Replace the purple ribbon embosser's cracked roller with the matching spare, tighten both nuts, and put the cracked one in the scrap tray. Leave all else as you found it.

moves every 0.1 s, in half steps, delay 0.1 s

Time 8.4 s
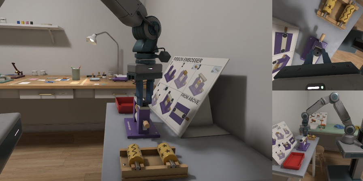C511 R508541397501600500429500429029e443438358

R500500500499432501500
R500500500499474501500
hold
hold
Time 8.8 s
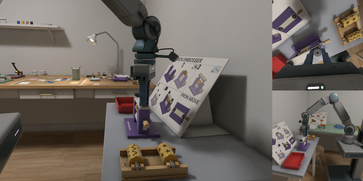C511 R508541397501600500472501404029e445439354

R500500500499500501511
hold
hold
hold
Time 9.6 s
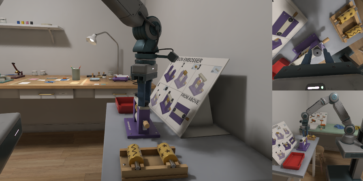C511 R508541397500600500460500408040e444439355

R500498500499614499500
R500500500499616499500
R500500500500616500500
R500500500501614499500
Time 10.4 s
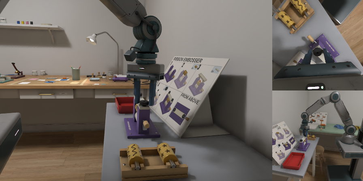C511 R508541397500600500417500556040e440436366

R500500500499614499500
R500500500499614499500
R500498500500614500500
R500500500500616500500
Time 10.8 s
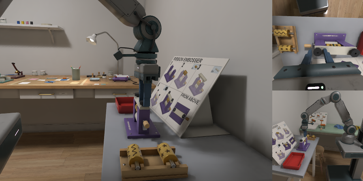C511 R508541397500600500486500599040e438436372

R500500500500616500500
R500500500500614500500
R500500500499614499500
R500500500499614499500
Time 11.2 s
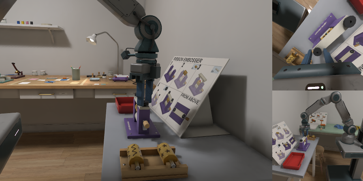C511 R508541397499600500564500577040e436437377

R499500501499614499500
R500500500501616499500
R500500500501616499500
R500500500500614500500
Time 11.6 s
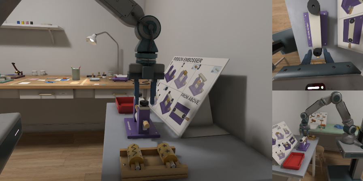C511 R508541397500600500599500515040e434437383

R500500500500606500500
R500500500499568499500
R501498499500526500500
R500500500500504500500
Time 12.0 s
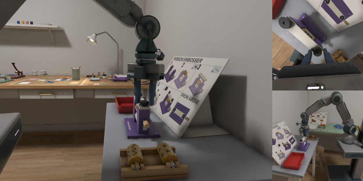C511 R508541397500600500584500446040e432439388

hold
hold
R500498500500500500474
R501500499
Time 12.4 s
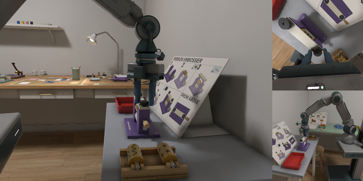C511 R508541397500600500584500446040e432439388

hold
hold
R500500500500492500500
R500500500500454500500
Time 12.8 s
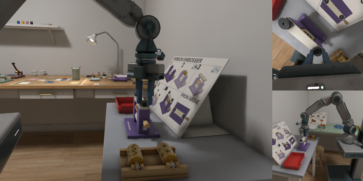C511 R508541397500600500584500446028e432439388

R500500500500412500500
R501500499500388500500
R501500499500384500500
R501500499500386500500
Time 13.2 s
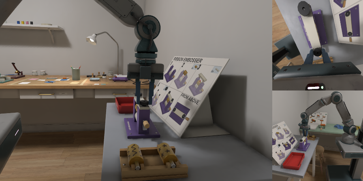C511 R508541397500600500600500506028e433438384

R501500499500386500500
R501500499500384500500
R501500499499384501500
R501500499499386501500
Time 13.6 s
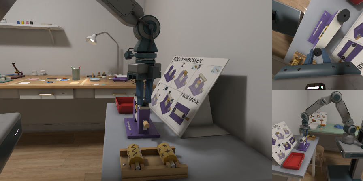C511 R508541397501600500563500578028e435436378

R501500499499386501500
R503500500499384501500
R503500500499384501500
R503500500500384500500
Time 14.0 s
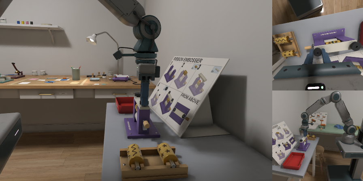C511 R508541397500600500484500599028e437436373

R503500500500386500500
R503500500500386500500
R503500500500384500500
R501500501501384501500
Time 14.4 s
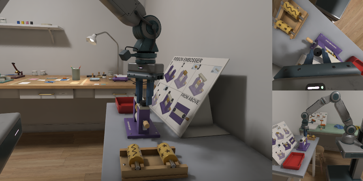C511 R508541397500600500423500563028e439436367

R501500501500386503500
R500500500500386503500
R500500500500384503500
R500500500500384503500
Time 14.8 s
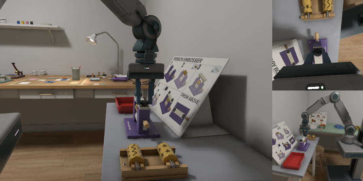C511 R508541397500600500401500485028e441437362

R500500500499384501500
R500500500499386501500
R500500500499392501500
R500500500499430501500
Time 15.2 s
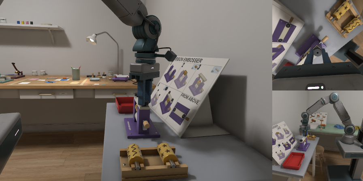C511 R508541397501600500453501412028e443438356

hold
hold
hold
R499500499499500501512
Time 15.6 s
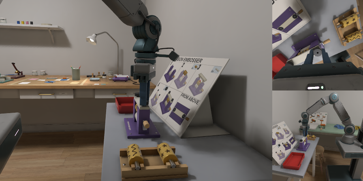C511 R508541397500600500473500404028e445439354

R500498500499508501500
R500498500500546500500
R500500500500588500500
R499500501499610499500
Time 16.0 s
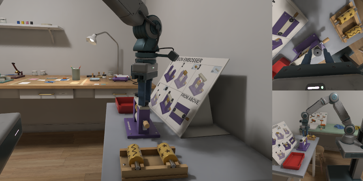C511 R508541397500600500453500412040e444438355

R500500500499616499500
R500500500500616500500
R499500499500614500500
R500500500499614499500
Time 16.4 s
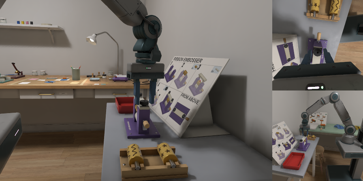C511 R508541397500600500403500476040e442437361

R500500500499616499500
R500500500500616500500
R500500500501614499500
R500500500500614500500
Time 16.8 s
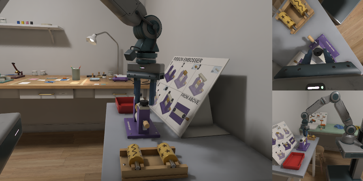C511 R508541397500600500412500547040e439436366

R500500500500614500500
R500500500500614500500
R500500500499616499500
R500500500499616499500
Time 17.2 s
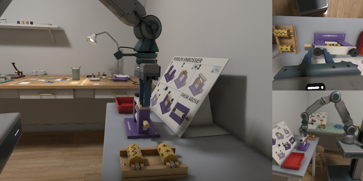C511 R508541397500600500475500597040e437436371

R500500500500614500500
R499500499500614500500
R500500500500614500500
R499500501499614499500
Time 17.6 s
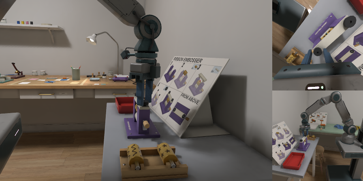C511 R508541397500600500564500577040e436436377

R500500500499616499500
R500500500500616500500
R500500500501614499500
R500500500500614500500
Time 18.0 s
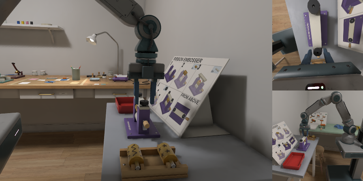C511 R508541397500600500600500504040e434437383

R500500500500608500500
R500500500499568499500
R500500500499526499500
hold
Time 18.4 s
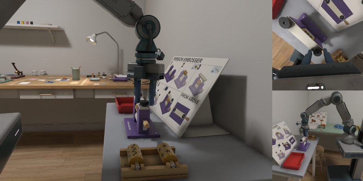C511 R508541397500600500585500447040e432439388

R501500499
R499500499500500500474
hold
R500500500
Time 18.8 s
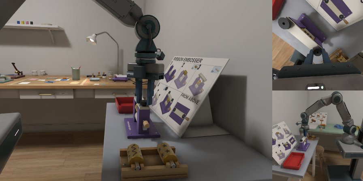C511 R508541397500600500584500445028e432439388

hold
R500500500500492500500
R500500500500452500500
R500500500501410501500
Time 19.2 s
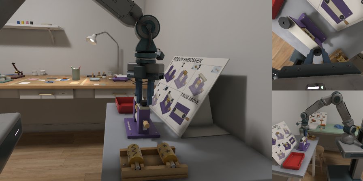C511 R508541397500600500587500450028e432439388

R500500500501390501500
R500500500501386501500
R500500500500384503500
R500500500500384503500
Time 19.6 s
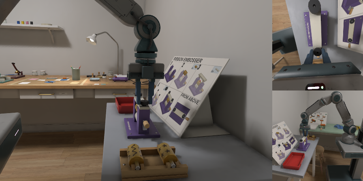C511 R508541397501600500596499526028e434437382

R500500500500386503500
R499500499500386503500
R499500499499384501500
R499500499499384501500
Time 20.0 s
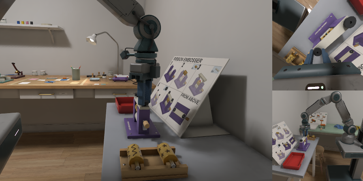C511 R508541397500600500545500589028e435436377

R499500499499386501500
R499500499499386501500
R499500499499384501500
R499500499499384501500
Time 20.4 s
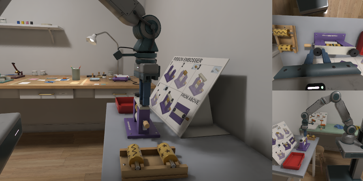C511 R508541397501600501464500593028e437436371

R499500499499386501500
R499500499499386501500
R499500499499384501500
R499500499499384501500
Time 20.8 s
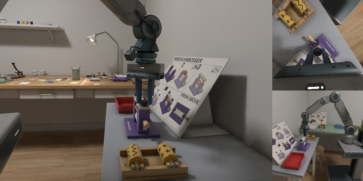C511 R508541397500600501407500536028e439436366

R499500499499386501500
R499500499499386501500
R499500499500384500500
R499500499500384500500
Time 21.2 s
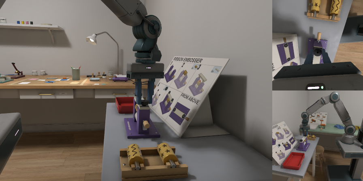C511 R508541397500600500411500455028e442437361

R499500499499386501500
R499500499500394503500
R499500499500432503500
R499500499499472501500
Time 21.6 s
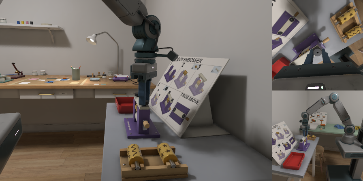C511 R508541397500600500461500408028e444438355

hold
hold
R499500499500502500512
R499498499500510500500
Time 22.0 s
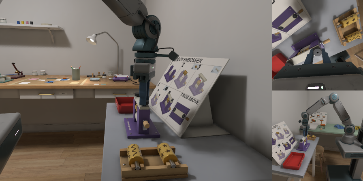C511 R508541397500600500473500404027e444438354

R499498499499548501500
R500498503499588501500
R500500503500610500500
R500500500500614497500
